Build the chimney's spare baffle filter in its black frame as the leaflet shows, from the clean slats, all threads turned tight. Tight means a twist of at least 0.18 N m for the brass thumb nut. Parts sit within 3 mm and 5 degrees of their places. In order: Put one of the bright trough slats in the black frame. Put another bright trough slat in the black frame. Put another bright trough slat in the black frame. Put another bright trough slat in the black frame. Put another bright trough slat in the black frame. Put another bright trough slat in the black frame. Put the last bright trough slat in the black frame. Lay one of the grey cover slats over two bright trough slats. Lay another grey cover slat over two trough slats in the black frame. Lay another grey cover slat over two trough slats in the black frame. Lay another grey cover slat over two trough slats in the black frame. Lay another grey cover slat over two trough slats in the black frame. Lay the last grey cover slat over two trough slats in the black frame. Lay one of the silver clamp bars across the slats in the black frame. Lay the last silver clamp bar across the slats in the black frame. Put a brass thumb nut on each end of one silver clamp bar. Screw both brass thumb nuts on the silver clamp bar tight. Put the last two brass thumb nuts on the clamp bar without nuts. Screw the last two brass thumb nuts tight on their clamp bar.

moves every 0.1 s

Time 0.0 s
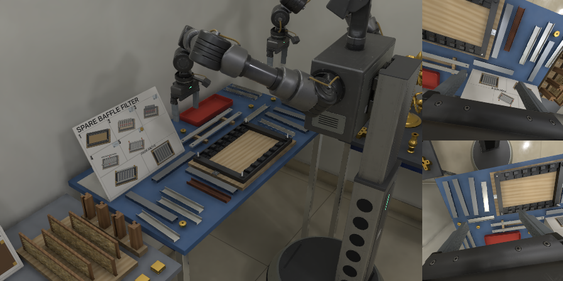C532 R565690692500600500443500418110e613588723 L473706625500600500443500418110e496621570

hold
R500498500 L500498500
R500493500e500493500 L500493500e500493500
R500486500e500485500 L500486500e500485500
R501478500e500478500 L501478500e500479500
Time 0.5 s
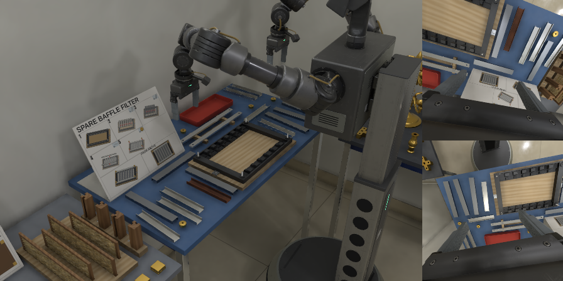C532 R564687692500600500443500418110e613586723 L473703625500600500443500418110e496618570

R501474500e502476500 L501473500e501476500
R501472500e503475500 L500471500e501475500
R500474500e501476500 L500474500e501476500
R500477500e500477500 L500478500e500477500
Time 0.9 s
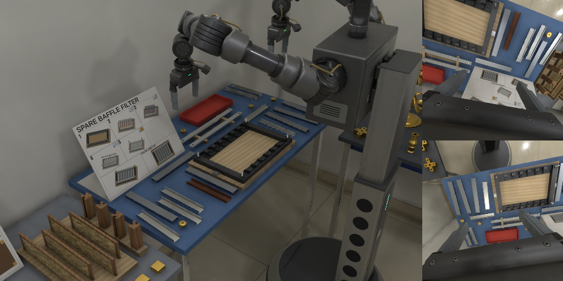C532 R565676692500600500443500418110e614576723 L473692625500600500443500418110e496608570

R499476500e500477500 L500477500e500476500
R500477500e500477500 L500477500e500477500
R500477500e500477500 L501477500e500477500
R501477500e500477500 L501477500e500477500
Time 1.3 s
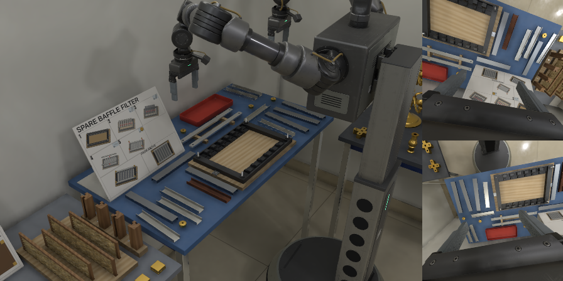C532 R565667692500600500443500418110e614567723 L473683625500600500443500418110e497599570

R500477500e500477500 L500476500e500477500
R500479500e499478500 L500478500e500478500
R500478500e499478500 L500478500e500478500
R500480500e498478500 L500480500e499479500
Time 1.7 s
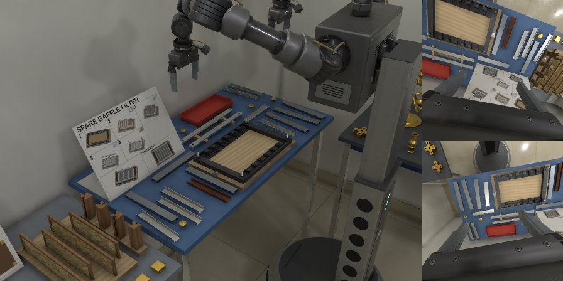C532 R565658692500600500443500418110e614558723 L473674625500600500443500418110e497590570

R500484500e496480501 L500485500e498482500
L501493500
hold
hold
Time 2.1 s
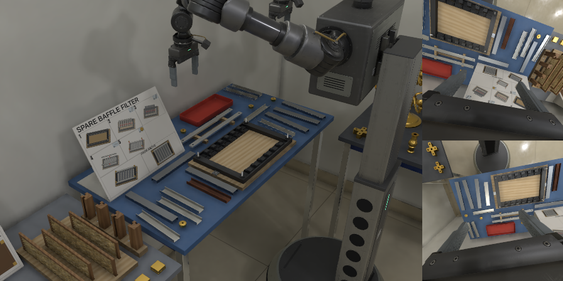C532 R565655692500600500443500418110e613553723 L473671625500600500443500418110e496586570

hold
R501499500
hold
R501503500500502500500
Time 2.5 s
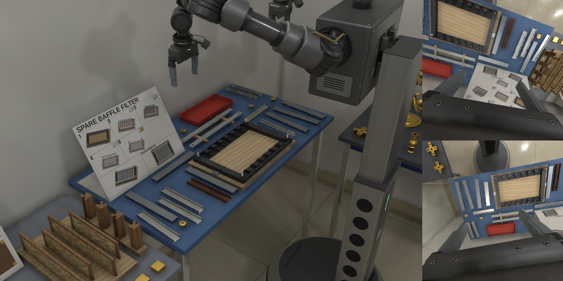C532 R565654692500600500443500418110e613553723 L473670625500600500443500418110e496586570

R501514501500508500500
R500528503500518500460
R500542505500530500460
R500551506500540500460e468528510
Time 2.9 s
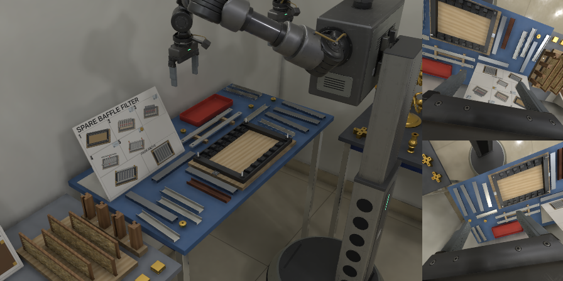C532 R565664693500600500426500433093e607558726 L473670625500600500443500418110e496585570

R501553506500546500460e468530509
R501550505500549500460e469532509
R501545504500549501460e472533509
R501543504500549501464e475533508
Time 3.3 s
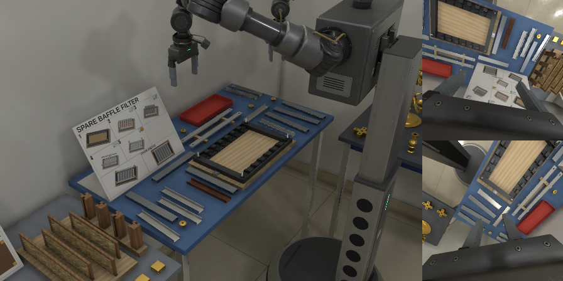C532 R565685695500600500400500492035e594571730 L473670625500600500443500418110e496585570

R501542505500550501500e477540515
R501542505500550500500e479545518
R501541505500550500500
R501541505500550500500e484545514
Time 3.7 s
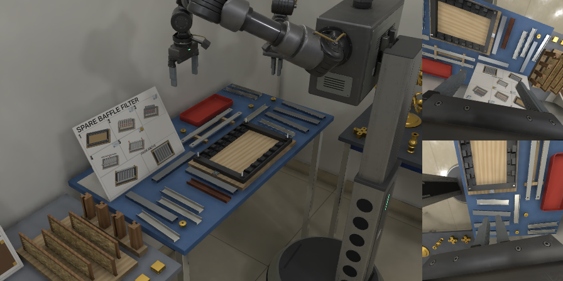C532 R565701697501600500417501556014e585587735 L473670625500600500443500418110e496585570

R501540504500550501500e487550515
R501541504500549500500
R501541504500549500500e493552514
R501543505501550500500e496554515 L500499500
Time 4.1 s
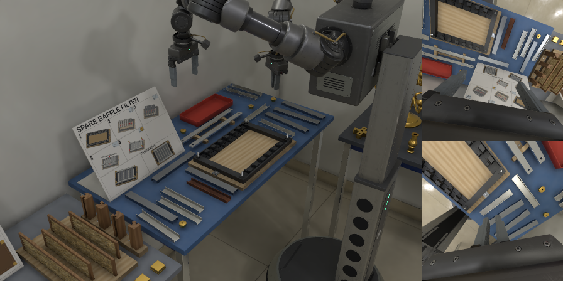C532 R566718698501600500472501596014e581607741 L473670625500600500443500418110e496585570

R501546505501550501500e497554511
R501550505500550501500e499551508
R501553505500549501500e504559508
R501557504500545500500e508566507
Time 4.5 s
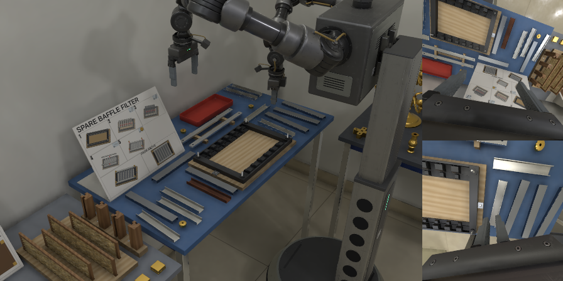C532 R566738700500600500539500592014e581629746 L473670625500600500443500418110e496585570

R501558504500535500500
R500552503500522500500
R500541502500511501500
R500525500e506525498
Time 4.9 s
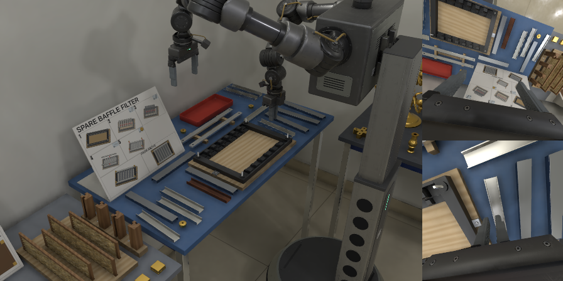C532 R566758701501600500569500572014e584650746 L473670626500600500443500418110e496585570

R500512500e504514499
Re502506500
hold
hold
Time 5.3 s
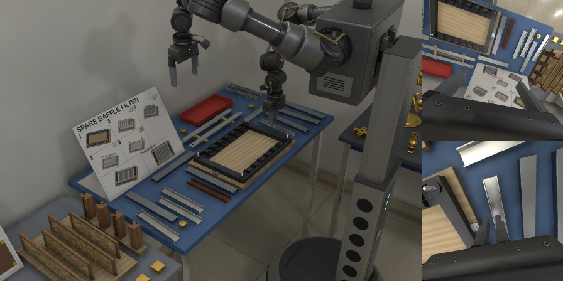C532 R566761701500600500569500572014e585654746 L473670625500600500443500418110e496586570

R501506499
R502513498500499500500
R502517498
R500514499e504516497
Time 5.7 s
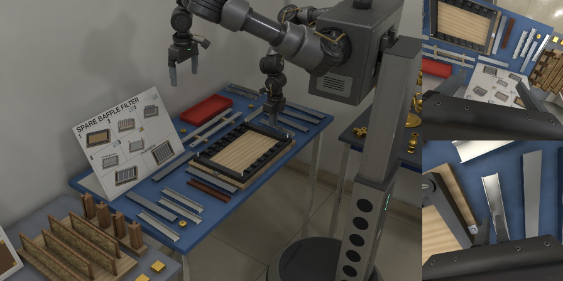C532 R567766701500600500569500573014e586657745 L473670625500600500443500418110e496585570

R500510500e506515499
R501506500e506512500
Re504506501
hold
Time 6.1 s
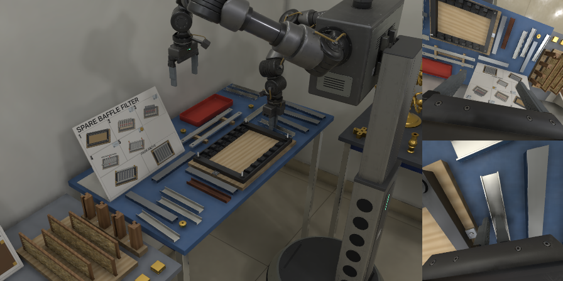C532 R567769701500600500569500573014e588661745 L473670625500600500443500418110e496585570

hold
R500500500500500500486
hold
hold
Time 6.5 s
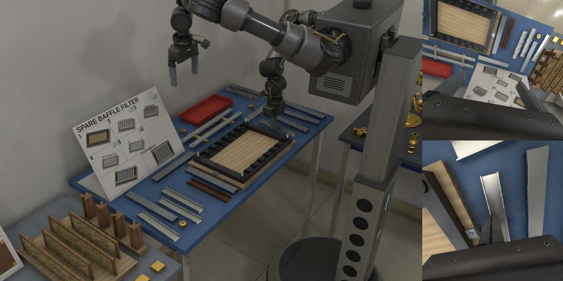C532 R567769701500600500569500573001e588661745 L473670625500600500443500418110e496585570

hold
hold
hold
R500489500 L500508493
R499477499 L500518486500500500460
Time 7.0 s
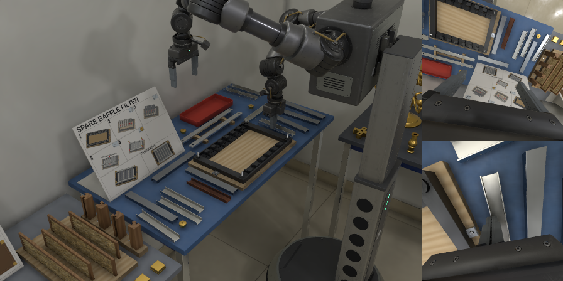C532 R567766701500600500569500573001e588661745 L473672624500600500443500418110e496586569

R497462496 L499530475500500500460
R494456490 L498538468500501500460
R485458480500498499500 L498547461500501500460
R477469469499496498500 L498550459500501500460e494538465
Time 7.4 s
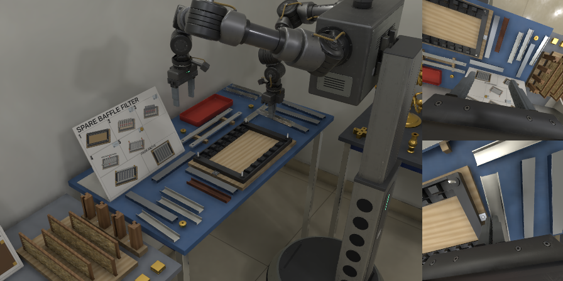C532 R563750696500600499567500574004e584650745 L473688611500600500442500419070e493595560

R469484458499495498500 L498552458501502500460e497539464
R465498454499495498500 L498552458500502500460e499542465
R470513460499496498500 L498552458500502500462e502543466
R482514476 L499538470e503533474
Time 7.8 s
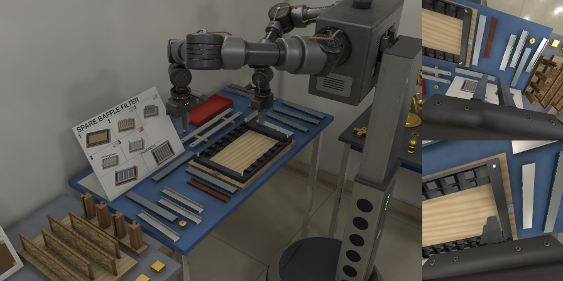C532 R550751680503600498563499578000e573650729 L471709594501600500440500420016e492612546

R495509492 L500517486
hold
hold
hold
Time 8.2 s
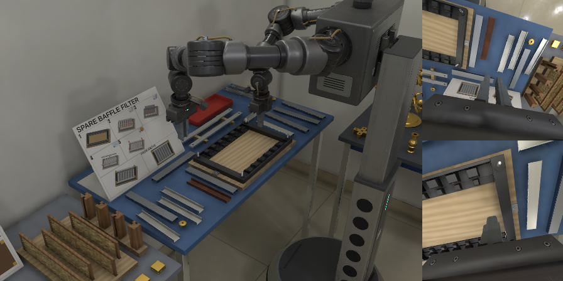C532 R550752679503600498563500578000e572651727 L472711593500600500440500420014e493616542

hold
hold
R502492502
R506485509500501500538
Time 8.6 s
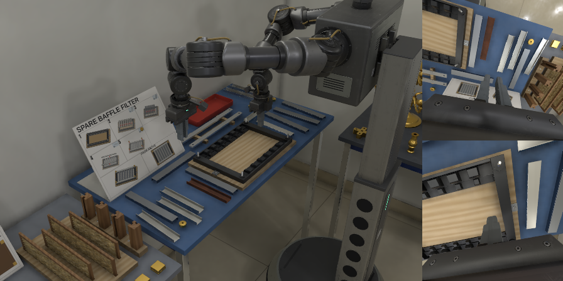C532 R550750679503600498563500578000e572651727 L471711593500600500440500420014e493616542

R515486523501503501500
R525494535501504501500
R532502545501504502500
R533508549501504502500
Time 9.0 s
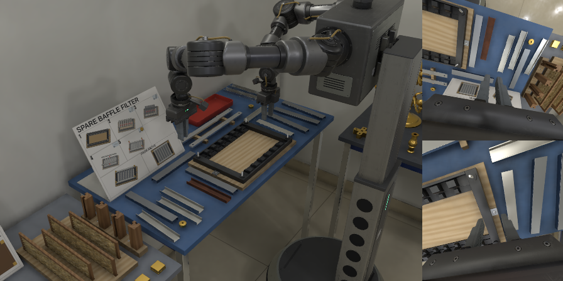C532 R560748693500600500567500574038e579648740 L471711593500600500440500420014e493616542

R528520540501504501500
R519531526e521518518
R510533512e511519505
R503526505
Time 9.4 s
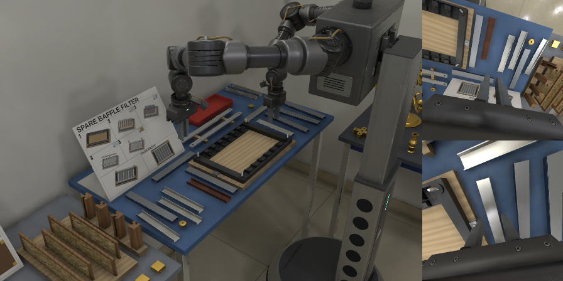C532 R567759703500600500569500573038e588654749 L472711593500600500440500420014e493616542

R500515500
hold
hold
hold
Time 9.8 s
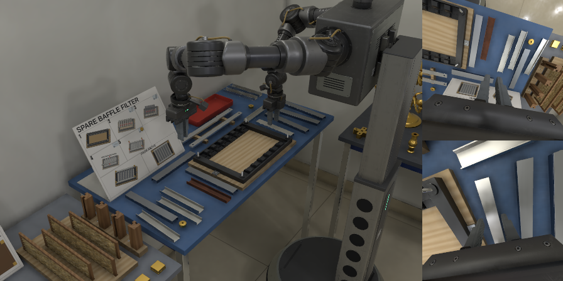C532 R567762703500600500569500573038e589657748 L471711593500600500440500420014e493616542

hold
R500506499500499500500
R500512499500498500500
R500516499
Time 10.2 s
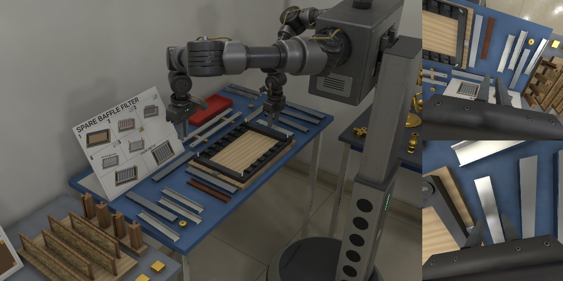C532 R567765703500600500568500574038e589659747 L471711593500600500440500420014e493616542

R500515500
R501512500
R500507501
hold
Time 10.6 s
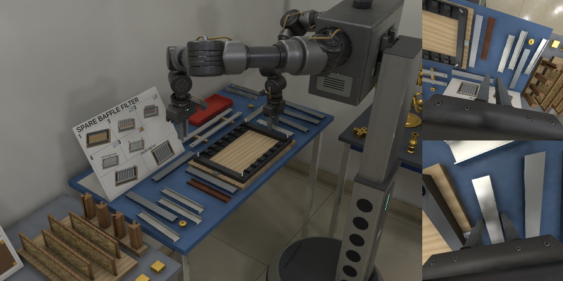C532 R567769703500600500567500574038e589662746 L471711593500600500440500420014e493616542

R500501500
hold
R501500500500500500462
hold
hold
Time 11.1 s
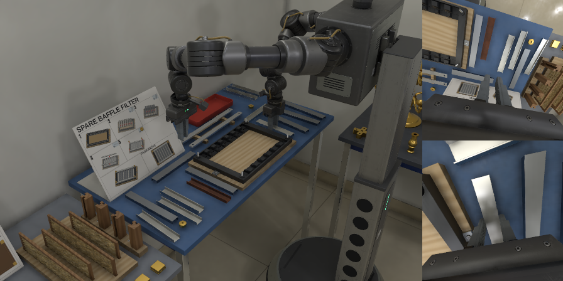C532 R567769703500600500567500574029e589662746 L471711593500600500440500420014e493616542

hold
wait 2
R500490500 L505502508
R499477500 L511505518500500500530
R497462502 L518509532
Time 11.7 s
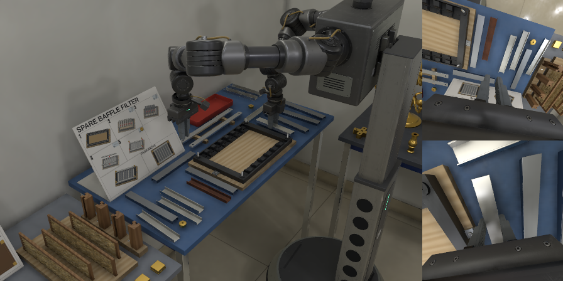C532 R567765703500600500568500574029e589660747 L473712596500600500440500420016e492616545

R493452506500499500500 L523512542
R483448515500497500500 L527515549500499500500e487504545
R472451524500495500500e497455510 L530517554e487506552
R461460532500494499500e497459506 L531517555500499500500e489509557
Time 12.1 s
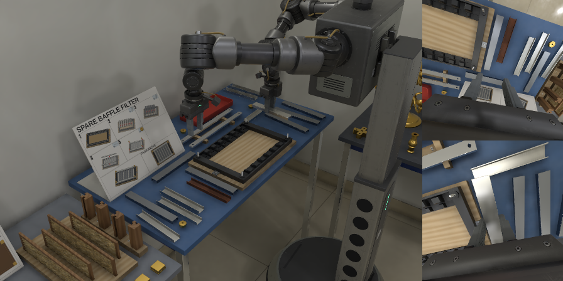C532 R561746708499600500565500576029e588644752 L483718614500600500441500420044e487618562

R455468535499494500500e496467501 L531517556e492511557
R456476534500494500500 L531517555500499500500e496513559
R460479531500495500500 L532517556e500515561
R470484523500497500500 L532517556501499500500e504514560
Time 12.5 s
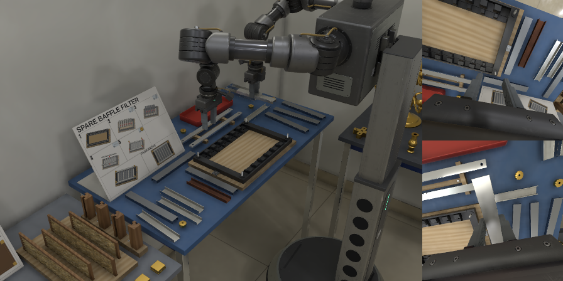C532 R544735721500600500558500581029e586633751 L496724636500600499442499419044e485623586

R480488517500498501500 L531517554501499500500
R491494508 L529515550
R497498503 L525513543500499500500
L519509532
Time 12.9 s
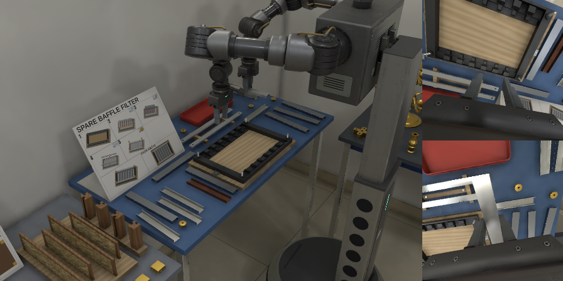C532 R539732726500600500557501582029e585631750 L507731656500600499443500418044e490629608

L513506522e507517519
L506503511
hold
hold
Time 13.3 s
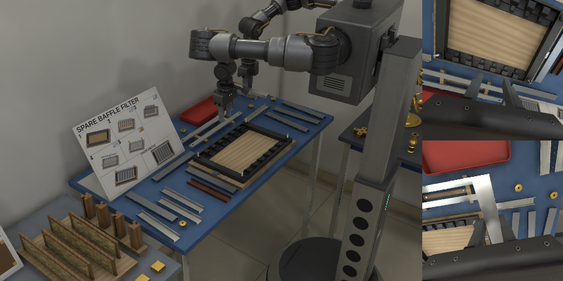C532 R538732726500600500557501582029e585631750 L511732662500600499443500418044e492634613

hold
hold
R494496490488500508500 L506496508512500492500
R486491479476500516500 L511492515524500484500
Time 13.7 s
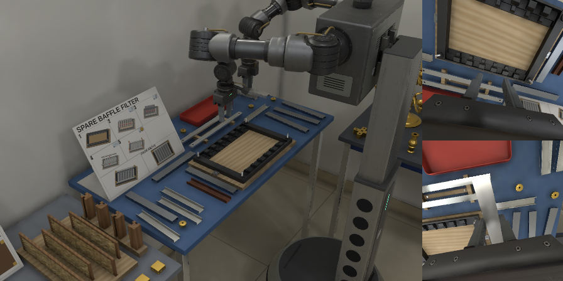C532 R538732724497600495557506582029e587632752 L512732663503600504443505418044e490634610

R482487473469500521500 L513488517531500479500
R482485472468500522500 L513485518532500478500e492527431
R482484473467500522500 L513484518533500477500e498530435
R483483475467500522500 L512483518533500478500
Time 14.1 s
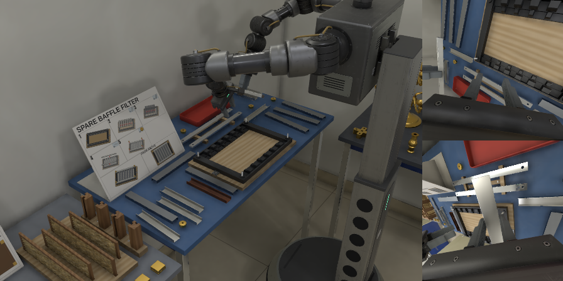C532 R530727714470585456548553569029e605642765 L517727670531585543452553431044e486644584

R483482476468500523500 L511482518533500478500
R483481477468501523500 L510481517533500478500
R483480477467501523500 L510480515533500478500
R484480477467500523500 L510480514533500478500
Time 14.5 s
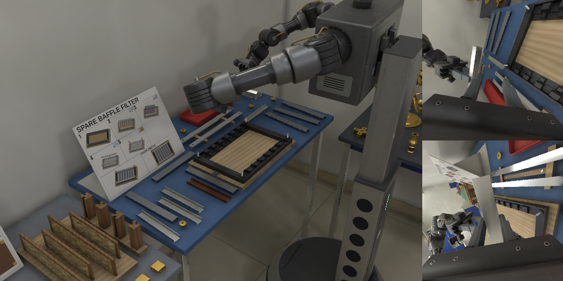C532 R523720704450546427527589538029e617660766 L521720677551547572473589462044e490660569

R485479479468500522500 L509479513533499478500e521548492
R488481481470501521500 L509481513531499479500e523548501
R493487488479501514500 L510488513521500486500
L511495515
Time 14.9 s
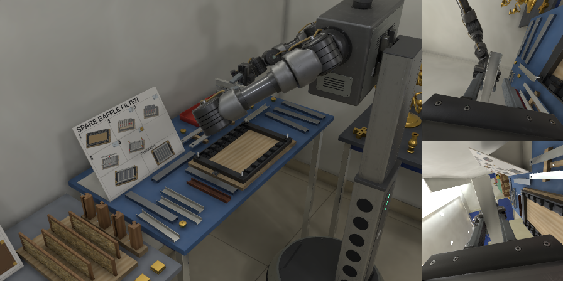C532 R519713697443503418502600502029e619679758 L525713682557503582499600498044e498676568

R500498500498500502500 L512498517
L513500517
R500500500 L510500514
L508500511
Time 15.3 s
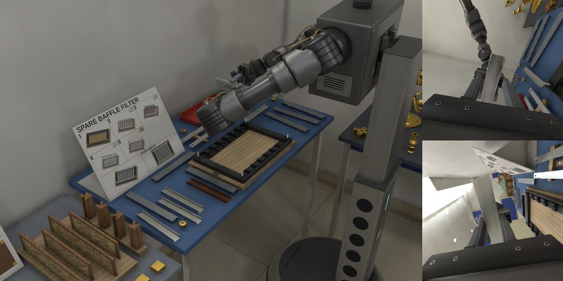C532 R519712697443500418500600500029e619680757 L529712689558500582499600500044e499679573

L505500507
L503500504
L501499502
hold
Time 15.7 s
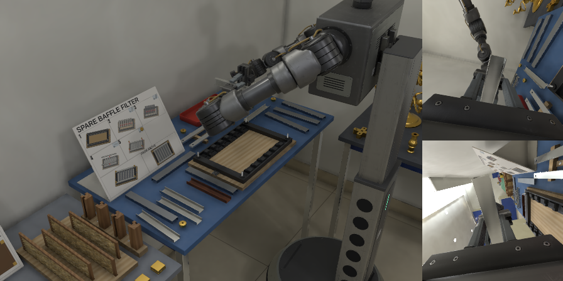C532 R518712697443500418500600500029e619680757 L531713691557500582499600500044e500680575

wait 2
L500500499500500500460
L500500499500500500460
L500500500500500500460
L501500500500500500461
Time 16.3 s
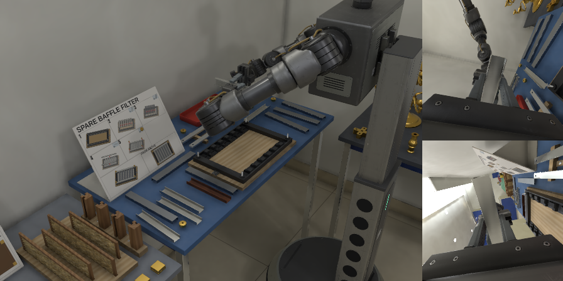C532 R518712697443500418500600500029e619680757 L531712691557500582500600500030e500680575

hold
hold
L500500500
hold
hold
R500500500500500500512
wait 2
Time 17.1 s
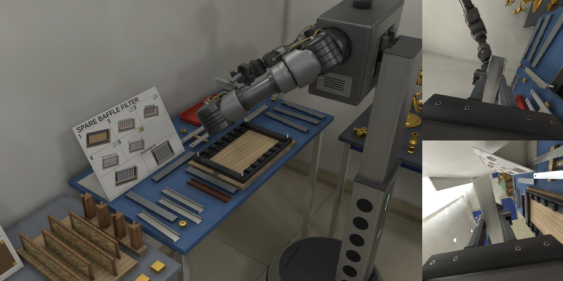C532 R518712697443500418500600500036e619680757 L531712691557500582500600500029e500680575

hold
R502500502
R505500507
R510500513
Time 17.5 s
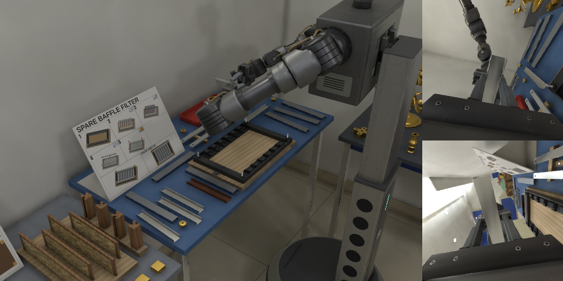C532 R519712698443500418500600500041e620680758 L531713691557501582500600500029e500680575

R514500519
R514504520506500496500 L498504497494500504500
R512511518517500488500 L493511489483500512500
R510516515527500481500 L487517482473500519500e475452494
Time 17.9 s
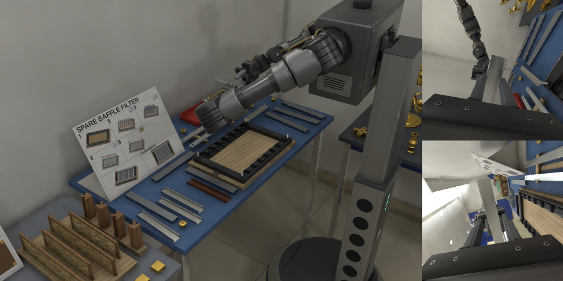C532 R524714705443511419507599509041e624674763 L530714690557512581493599490029e497676574

R511519515532500478500e488443522 L485520477469500522500e475446500
R512520516532500478500e481445514 L485519476468500521500e479449509
R512519518532500478500 L484519476468500522500e483451518
R513519518532499478500 L484518476468501522500
